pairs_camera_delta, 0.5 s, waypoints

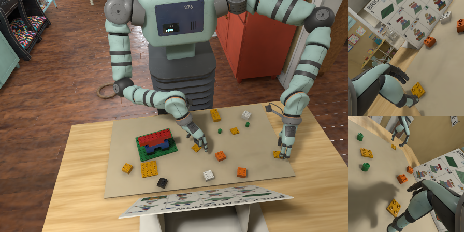R 93 110 919, 7 66 74, 68 51 -52, 60, tips 12 -10 103, 13 89 104, 5 37 63. L 412 130 869, 7 66 75, 15 -75 65, 40, tips 13 -13 104, 18 -65 105, 4 -65 105. Base. Camera 1594, -8 -66 -75

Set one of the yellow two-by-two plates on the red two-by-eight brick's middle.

R: position x=+0 y=+9 z=+10 rotation rx=+0.0 ry=-0.4 rz=-0.3 grip=-25 thumb thumb_x=+0 thumb_y=+16 thumb_z=-8 index index_x=+0 index_y=-22 index_z=-12 middle middle_x=+0 middle_y=+0 middle_z=-1 | L: position x=+0 y=+0 z=+0 grip=+1 thumb thumb_x=+0 thumb_y=+0 thumb_z=+0 index index_x=+0 index_y=+0 index_z=+0 middle middle_x=+0 middle_y=+0 middle_z=+0 | base forward=+0 left=+0 turn_left=+0.0
